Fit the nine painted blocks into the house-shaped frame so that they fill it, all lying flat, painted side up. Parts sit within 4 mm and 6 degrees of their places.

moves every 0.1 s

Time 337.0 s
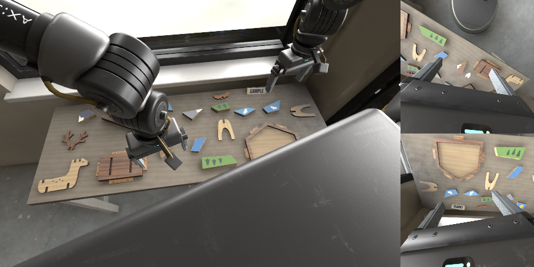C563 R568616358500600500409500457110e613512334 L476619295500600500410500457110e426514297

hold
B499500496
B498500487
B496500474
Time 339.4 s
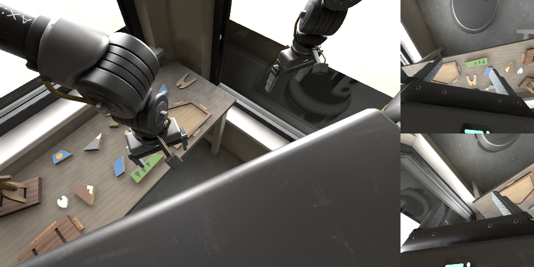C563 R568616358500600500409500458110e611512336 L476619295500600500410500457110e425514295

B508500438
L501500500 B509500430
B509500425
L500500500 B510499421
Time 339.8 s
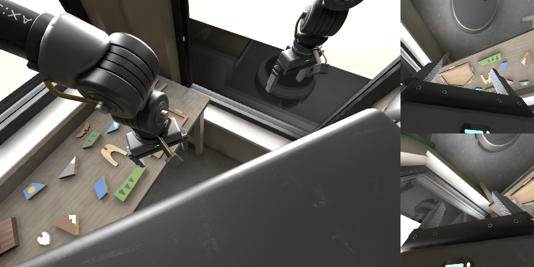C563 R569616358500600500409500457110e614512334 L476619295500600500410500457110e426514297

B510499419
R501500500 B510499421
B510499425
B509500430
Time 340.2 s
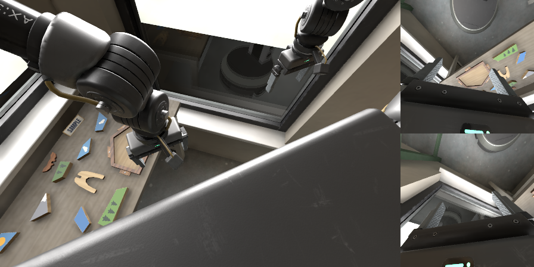C563 R568616358500600500409500457110e611512336 L476619295500600500410500457110e424514294

B508500438
B507500448
R499499499 B506500459
R498499500 B504500471
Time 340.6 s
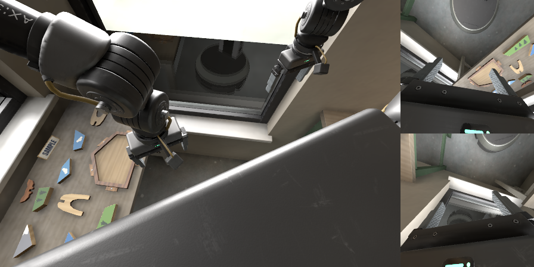C563 R568616358500600500409500457110e612512335 L476619295500600500410500457110e425514296

B502500484
R498499500 L498500499
hold
hold
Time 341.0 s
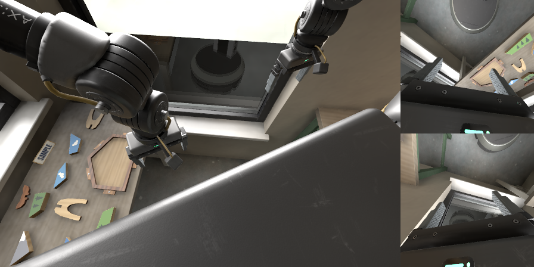C563 R568616358500600500409500457110e613512334 L476619295500600500410500457110e426514297

R499500500
hold
hold
hold
hold
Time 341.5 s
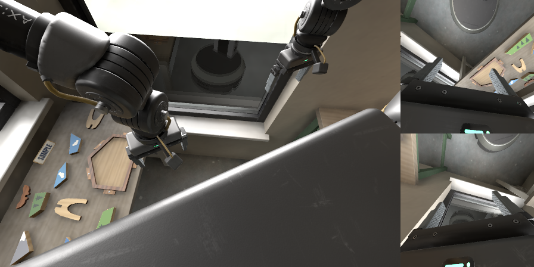C563 R568616358500600500409500457110e613512334 L476619295500600500410500457110e425514297

L490505500500494500460
L480511500500487500460
L467518501500478500460
L456524501500471500460
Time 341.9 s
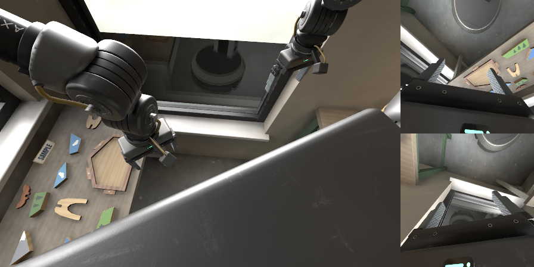C563 R568616358500600500409500457110e613512334 L468623295500600500418500442092e418518297

L448528501500466499468
L444530501500463500500
L443530501500462500500e448525483
L443531501500461500500e449525479
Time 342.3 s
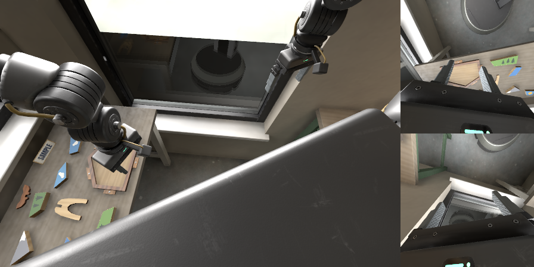C563 R568616358500600500409500457110e613512334 L446635295500600500458500409060e398529292

L444531501500462500500e447530474
L443531501500462501500e447537469
L442531501500462501500
L442531502500462500500e454535461
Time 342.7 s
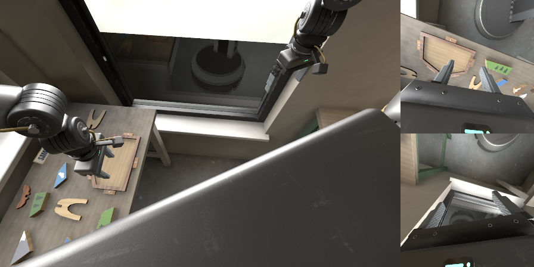C563 R568616358500600500409500457110e613512334 L426647294500600499505499400060e376542279

L444531502501462500500e460534459
L443531501500462501500
L443531501500462501500
L444529502501462500500
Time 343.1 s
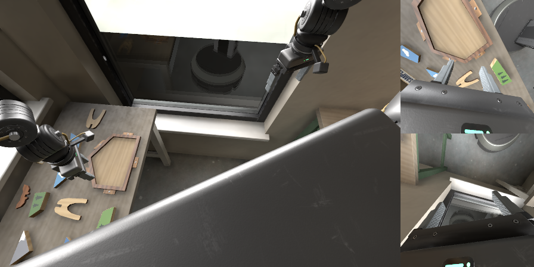C563 R568616358500600500409500457110e613511334 L402659295500600499556499417060e363554263

L443531501501462500500
L443531502500462500500
L444531502500462500500
L445530502500463501500
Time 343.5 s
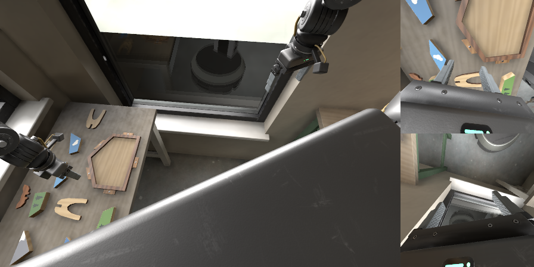C563 R568616358500600500409500457110e613511334 L376674295501600499594499465060e358563253

L450527501501467501500
L460522502501473501500
L471515502501480501500
L482510502500487500500
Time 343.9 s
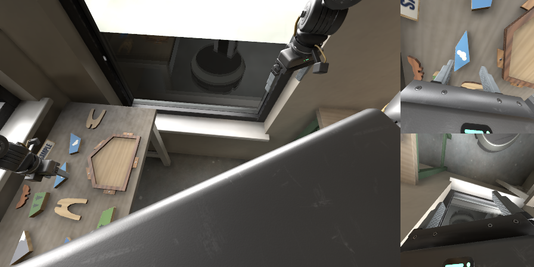C563 R568616358500600500409500457110e613511334 L358683294500600500600500505060e359571250

L492507501500494500500
L498505501
L501504500
hold
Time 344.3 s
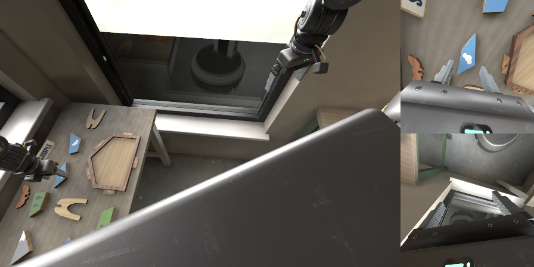C563 R568616358500600500409500457110e613511334 L356686295500600500599500511060e359573250

hold
hold
hold
L500506499
L500511499
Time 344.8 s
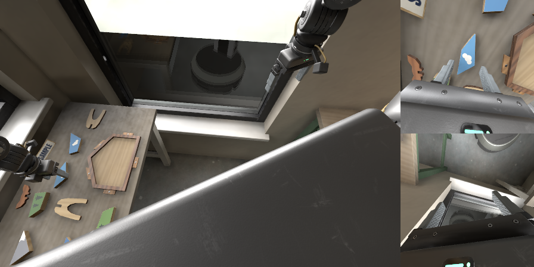C563 R568616358500600500409500457110e613511334 L356687294500600500599500510060e360574251

L500514499
L500513499
L500509499
L500504500
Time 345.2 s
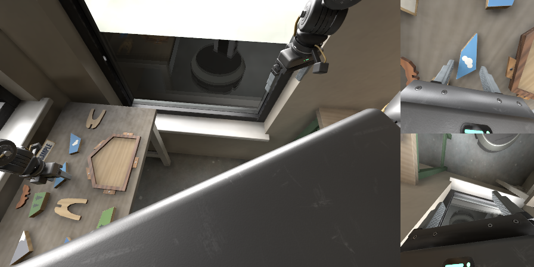C563 R568616358500600500409500457110e613511334 L356692294500600500599500510060e361577252

L500501500
hold
L500500500500500500469
hold
